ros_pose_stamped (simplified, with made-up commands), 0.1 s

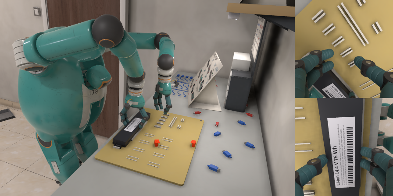R 325 -1 40, -2 1 -100, -100 0 2, 52, tips 0 -36 145, 12 34 146, -12 34 146. L 422 116 84, 0 7 -100, 77 -64 -4, 34, tips 0 26 145, 12 -25 146, -12 -25 146. Base. Camera 680 -846 550, -31 87 -38, 93 35 6
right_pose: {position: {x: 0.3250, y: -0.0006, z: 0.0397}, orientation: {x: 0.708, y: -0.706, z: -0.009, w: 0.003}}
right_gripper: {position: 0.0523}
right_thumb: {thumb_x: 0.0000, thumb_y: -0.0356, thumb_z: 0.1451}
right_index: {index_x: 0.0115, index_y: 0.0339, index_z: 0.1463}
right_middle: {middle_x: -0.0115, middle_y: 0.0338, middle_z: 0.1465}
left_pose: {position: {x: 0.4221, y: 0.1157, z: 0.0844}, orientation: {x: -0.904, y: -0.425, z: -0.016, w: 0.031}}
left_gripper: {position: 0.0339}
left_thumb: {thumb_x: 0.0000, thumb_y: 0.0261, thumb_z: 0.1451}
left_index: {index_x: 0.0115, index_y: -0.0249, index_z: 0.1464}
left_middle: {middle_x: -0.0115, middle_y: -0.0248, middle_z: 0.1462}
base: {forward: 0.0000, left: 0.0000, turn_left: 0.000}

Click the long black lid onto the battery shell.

right_pose: {position: {x: 0.3251, y: -0.0004, z: 0.0363}, orientation: {x: 0.708, y: -0.706, z: -0.009, w: 0.003}}
right_gripper: {position: 0.0377}
right_thumb: {thumb_x: 0.0000, thumb_y: -0.0180, thumb_z: 0.1412}
right_index: {index_x: 0.0115, index_y: 0.0203, index_z: 0.1434}
right_middle: {middle_x: -0.0115, middle_y: 0.0202, middle_z: 0.1437}
left_pose: {position: {x: 0.4747, y: 0.0810, z: 0.0818}, orientation: {x: -0.961, y: -0.270, z: -0.038, w: 0.039}}
left_gripper: {position: 0.0341}
left_thumb: {thumb_x: 0.0000, thumb_y: 0.0255, thumb_z: 0.1450}
left_index: {index_x: 0.0115, index_y: -0.0254, index_z: 0.1463}
left_middle: {middle_x: -0.0115, middle_y: -0.0249, middle_z: 0.1461}
base: {forward: 0.0000, left: 0.0001, turn_left: 0.000}
